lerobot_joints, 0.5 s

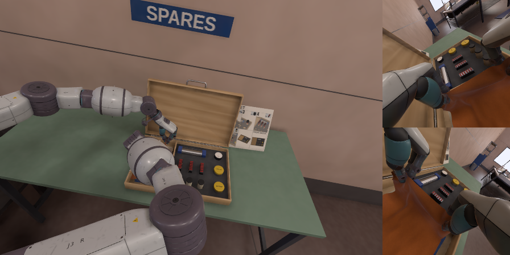R joints 127 41 -119 108 61 -82 122, 738 -218 108, -4 6 -100, 65 -76 -7, 0, tips 21 51 154, 30 64 155, 8 60 154. L joints 112 10 -98 56 103 -47 -18, 908 -137 128, -1 2 -100, -50 86 3, 0, tips 18 -51 153, 31 -60 154, 4 -60 154. Torso joints 455. Base. Camera 296 -562 928, 67 31 -67, 52 -84 13
{"right_j1.pos": 126.8, "right_j2.pos": 41.5, "right_j3.pos": -119.4, "right_j4.pos": 107.6, "right_j5.pos": 61.2, "right_j6.pos": -81.8, "right_j7.pos": 121.9, "right_grip.pos": 0, "right_thumb_x.pos": 21.3, "right_thumb_y.pos": 51.0, "right_thumb_z.pos": 154.0, "right_index_x.pos": 29.7, "right_index_y.pos": 63.9, "right_index_z.pos": 155.2, "right_middle_x.pos": 8.0, "right_middle_y.pos": 60.3, "right_middle_z.pos": 154.4, "left_j1.pos": 112.1, "left_j2.pos": 10.0, "left_j3.pos": -97.9, "left_j4.pos": 56.3, "left_j5.pos": 102.5, "left_j6.pos": -46.6, "left_j7.pos": -18.3, "left_grip.pos": 0, "left_thumb_x.pos": 18.3, "left_thumb_y.pos": -50.7, "left_thumb_z.pos": 153.2, "left_index_x.pos": 30.5, "left_index_y.pos": -60.5, "left_index_z.pos": 154.3, "left_middle_x.pos": 4.4, "left_middle_y.pos": -59.6, "left_middle_z.pos": 153.6, "t1.pos": 454.7, "forward.pos": 0.0, "left.pos": 0.0, "turn_left.pos": 0.0}

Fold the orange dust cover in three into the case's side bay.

{"right_j1.pos": 124.7, "right_j2.pos": 36.3, "right_j3.pos": -122.0, "right_j4.pos": 109.9, "right_j5.pos": 53.1, "right_j6.pos": -88.5, "right_j7.pos": 131.2, "right_grip.pos": 0, "right_thumb_x.pos": 26.8, "right_thumb_y.pos": 92.0, "right_thumb_z.pos": 133.8, "right_index_x.pos": 28.0, "right_index_y.pos": 36.3, "right_index_z.pos": 142.3, "right_middle_x.pos": 6.7, "right_middle_y.pos": 47.7, "right_middle_z.pos": 147.6, "left_j1.pos": 108.4, "left_j2.pos": 17.8, "left_j3.pos": -96.6, "left_j4.pos": 66.0, "left_j5.pos": 99.9, "left_j6.pos": -36.6, "left_j7.pos": -18.0, "left_grip.pos": 0, "left_thumb_x.pos": 26.5, "left_thumb_y.pos": -89.5, "left_thumb_z.pos": 134.2, "left_index_x.pos": 27.8, "left_index_y.pos": -35.2, "left_index_z.pos": 141.4, "left_middle_x.pos": 6.9, "left_middle_y.pos": -48.5, "left_middle_z.pos": 147.6, "t1.pos": 456.8, "forward.pos": -0.1, "left.pos": 0.2, "turn_left.pos": 0.0}
